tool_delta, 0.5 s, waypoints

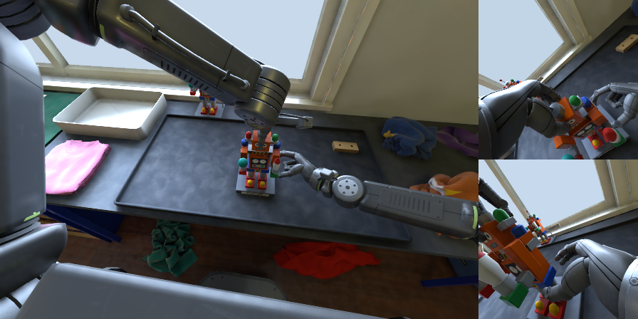R 110 446 324, -93 34 11, 12 0 99, 52, tips 13 7 104, 20 72 105, 5 71 105, -8 34 56, -18 33 50. L 57 330 329, 0 100 0, -11 0 -99, 32, tips 12 -17 105, 20 -61 105, 6 -62 106, -9 -36 47, -18 -35 42. Base. Camera 556, 0 79 61, 100 0 0

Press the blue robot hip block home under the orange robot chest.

R500500527499500500499t500501500i500499500m500499500r500500500l500500500 L500500500500500500485t503468489i498515496m499516494r500501501l501501501 B500500500
